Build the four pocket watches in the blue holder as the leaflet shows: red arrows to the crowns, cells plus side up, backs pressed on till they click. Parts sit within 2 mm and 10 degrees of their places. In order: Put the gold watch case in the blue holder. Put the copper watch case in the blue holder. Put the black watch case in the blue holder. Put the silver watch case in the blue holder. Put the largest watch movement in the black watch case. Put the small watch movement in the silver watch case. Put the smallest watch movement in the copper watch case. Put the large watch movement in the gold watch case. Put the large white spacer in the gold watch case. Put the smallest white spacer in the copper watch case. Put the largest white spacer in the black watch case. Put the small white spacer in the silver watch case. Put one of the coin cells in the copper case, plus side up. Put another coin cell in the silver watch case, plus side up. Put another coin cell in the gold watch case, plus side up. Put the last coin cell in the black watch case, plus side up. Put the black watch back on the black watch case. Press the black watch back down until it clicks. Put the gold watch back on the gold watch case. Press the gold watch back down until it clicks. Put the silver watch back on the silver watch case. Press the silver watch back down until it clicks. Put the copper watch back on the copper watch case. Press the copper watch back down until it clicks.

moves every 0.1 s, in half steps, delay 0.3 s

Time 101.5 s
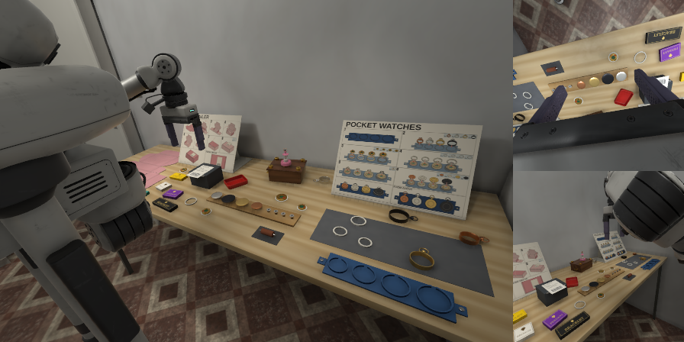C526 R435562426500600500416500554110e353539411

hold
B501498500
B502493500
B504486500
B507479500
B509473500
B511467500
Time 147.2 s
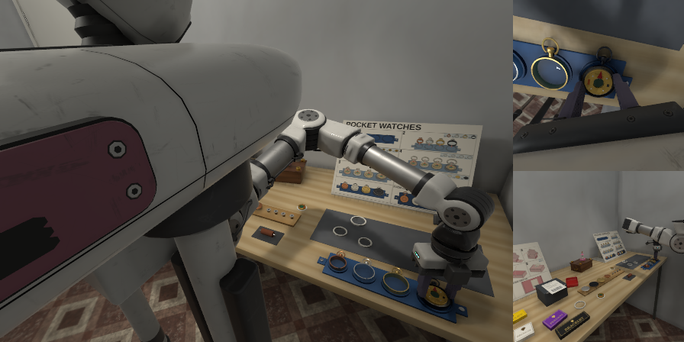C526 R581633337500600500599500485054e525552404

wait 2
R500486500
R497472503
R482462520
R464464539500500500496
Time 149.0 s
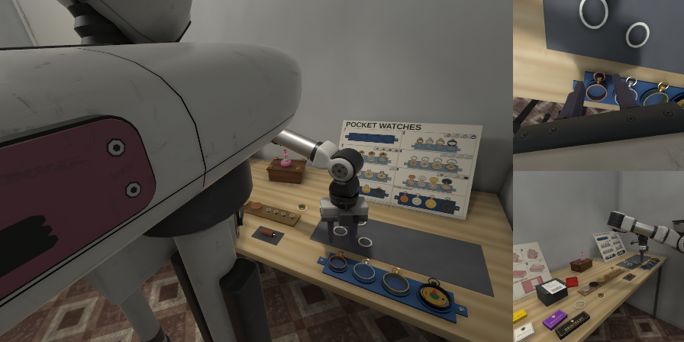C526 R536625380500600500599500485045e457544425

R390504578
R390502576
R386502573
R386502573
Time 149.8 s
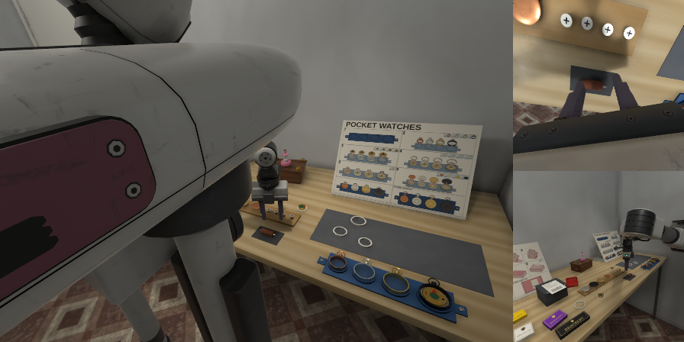C526 R489626412500600500599500485045e400548398

R384500565
R382500566
R381502564
R383504563
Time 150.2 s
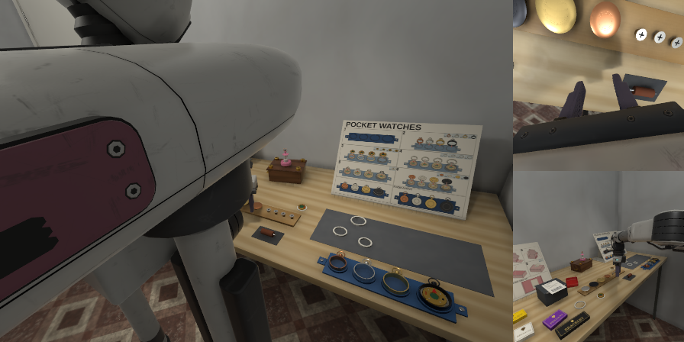C526 R465626426500600500599500485045e386552381

R395514557
R415524547
R447530531
R476530516
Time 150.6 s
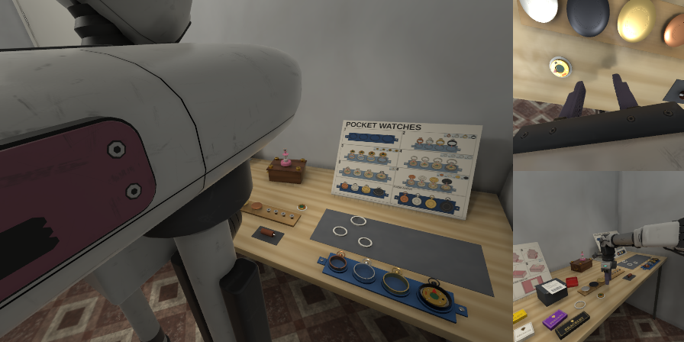C526 R440626439500600500599500485045e381555372

R493520505
hold
R500500500
hold
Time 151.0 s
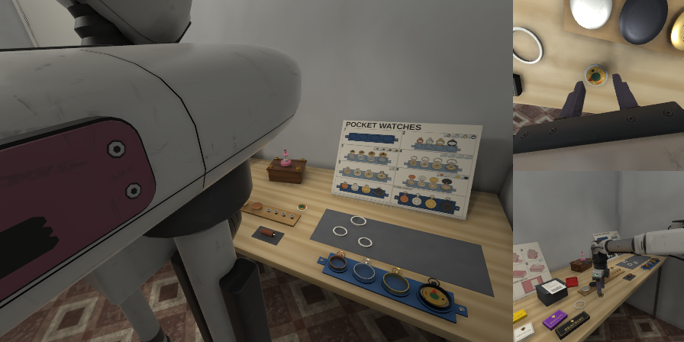C526 R430632444500600500599500485045e381558371

hold
R498508501
R496514501
R498518501
R500518500
R500514500
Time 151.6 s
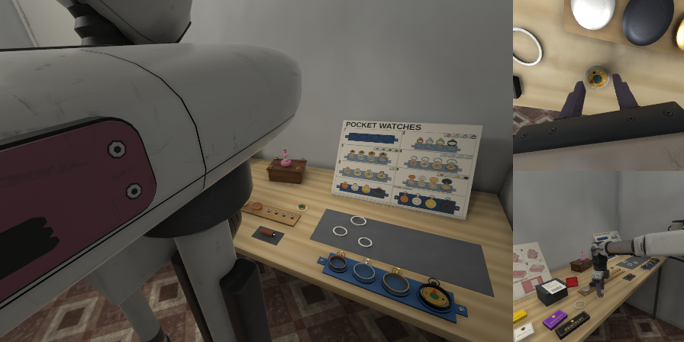C526 R430634445500600500599500485045e381559371

R500510500500500500486
hold
hold
hold
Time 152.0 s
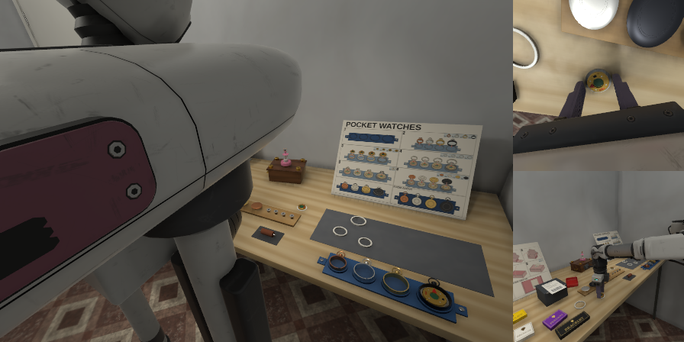C526 R430637445500600500599500485045e380560372

hold
hold
hold
hold
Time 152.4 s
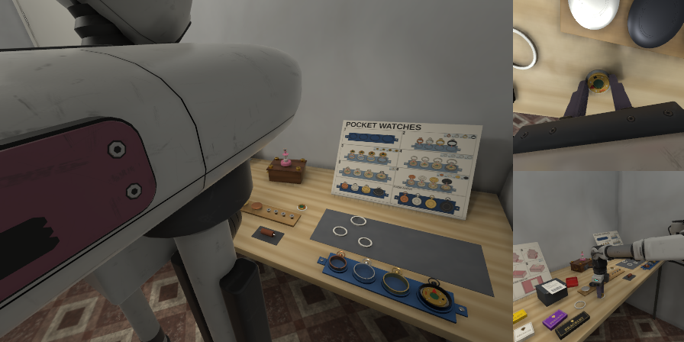C526 R430637445500600500599500485034e380560372

R500486500
R502472499
R511452494500502500500
R527442486500508500500
R559450469500518500500
R589468453500530500500e511484517
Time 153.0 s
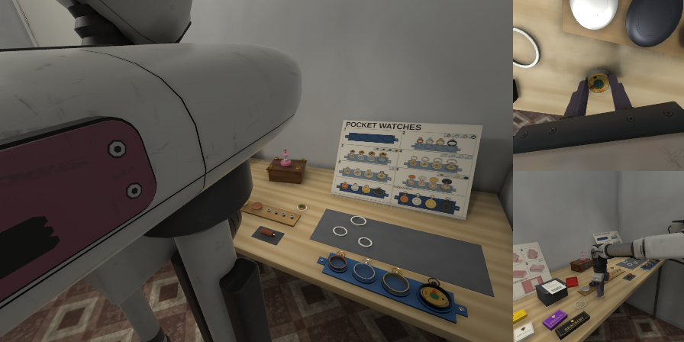C526 R430634444500600500599500485034e381557371

R607486445499544498500e513496529
R614494440499552498500e517500540
R615500437499558498500
R615500435500562500500
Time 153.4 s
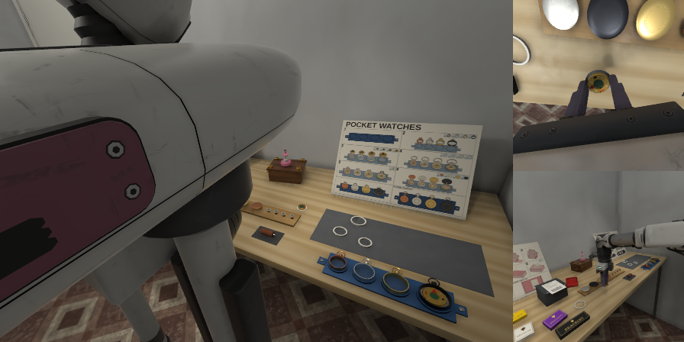C526 R444625437499600501595501469034e383553374

R613500436500564500500
R613500436500562500500
R612500434497562499500
R611500430497562499500
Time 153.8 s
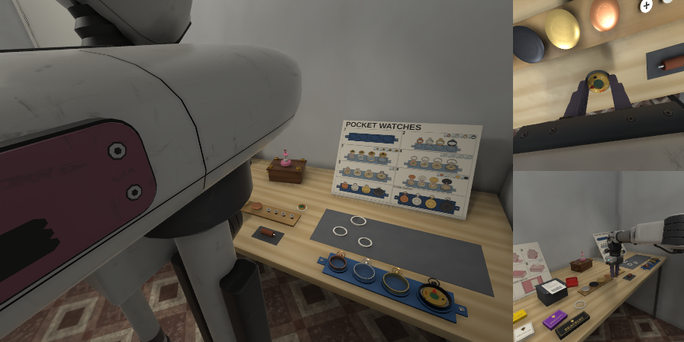C526 R468624424500600501574501432034e390553387

R607498426499562498500
R604498420499562498500
R601498417500564500500
R599498416500564500500e624504579
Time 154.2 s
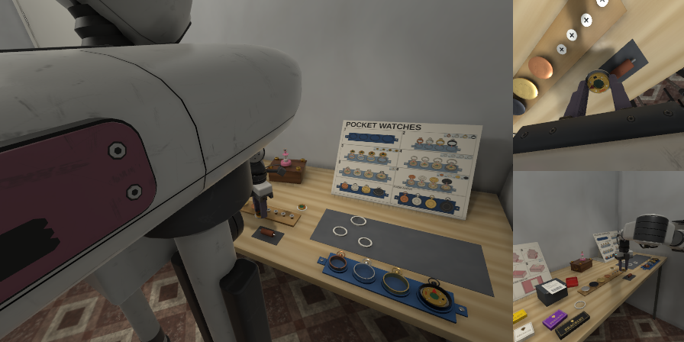C526 R491624410500600500537500407034e405552405

R595498413499562498500e639510567
R595498411497562499500
R594498409500562500500
R594498409500562500500
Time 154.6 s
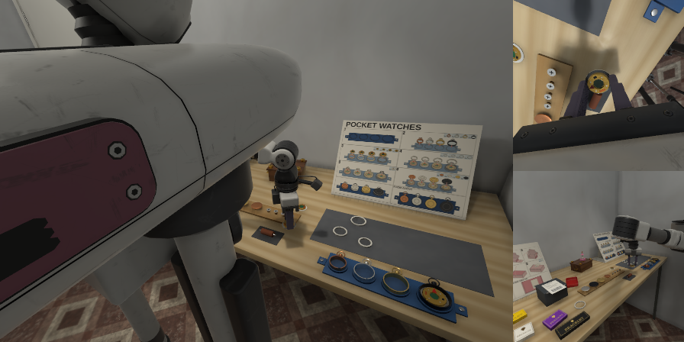C526 R513624393500600500491500400034e432552422

R592498410499558498500
R590500410497552499500
R580508418499540498500
R568514431500530500500
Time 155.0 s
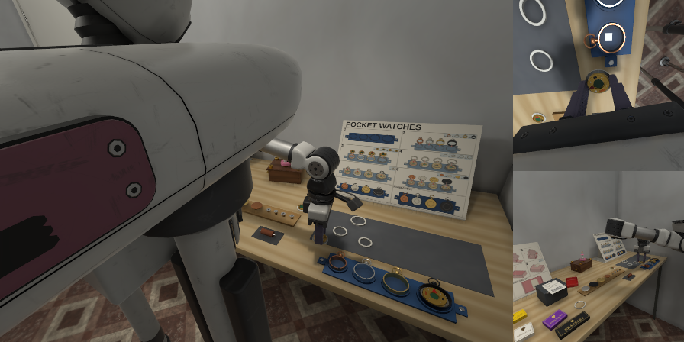C526 R532624374499600501449500414034e466552428

R545520455499518498500
R523524476499508498500
R508518493
R502506499500500500500
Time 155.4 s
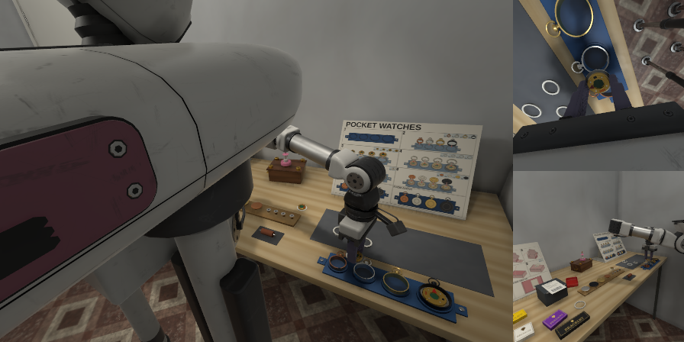C526 R548625358499600500428500431034e490554424

R500500500
hold
hold
R500506500
